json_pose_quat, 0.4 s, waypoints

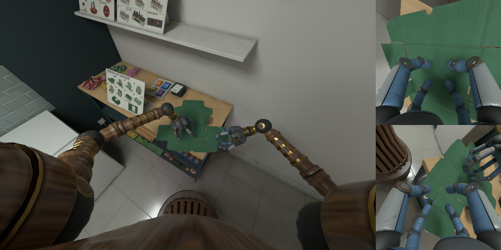R 529 -184 80, 1 67 -74, 100 0 1, 60, tips 0 -40 179, 40 0 179, 0 40 179, -40 0 179. L 613 48 33, 0 -46 -89, -71 62 -32, 59, tips 0 38 178, 39 0 179, 0 -40 179, -39 -1 179. Base. Head 5 55. Camera 105 5 858, 57 5 -82, 9 -100 0
{"right": {"position": [0.529, -0.184, 0.080], "rotation": [0.252, -0.659, -0.661, -0.256], "gripper": 0.060, "thumb": [0.000, -0.040, 0.179], "index": [0.040, 0.000, 0.179], "middle": [0.000, 0.040, 0.179], "ring": [-0.040, 0.000, 0.179]}, "left": {"position": [0.613, 0.048, 0.033], "rotation": [0.089, 0.377, -0.896, 0.217], "gripper": 0.059, "thumb": [0.000, 0.038, 0.178], "index": [0.039, 0.000, 0.179], "middle": [0.000, -0.040, 0.179], "ring": [-0.039, -0.001, 0.179]}, "base": [0.000, 0.000, 0.000], "head": [0.086, 0.959]}

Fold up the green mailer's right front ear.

{"right": {"position": [0.507, -0.185, 0.062], "rotation": [0.266, -0.654, -0.657, -0.263], "index": [0.039, 0.000, 0.179], "middle": [0.000, 0.039, 0.179], "ring": [-0.039, 0.000, 0.179]}, "left": {"position": [0.613, 0.047, 0.022], "rotation": [0.092, 0.376, -0.895, 0.223], "gripper": 0.074, "thumb": [0.000, 0.053, 0.184], "index": [0.040, 0.000, 0.179], "ring": [-0.055, -0.001, 0.184]}}
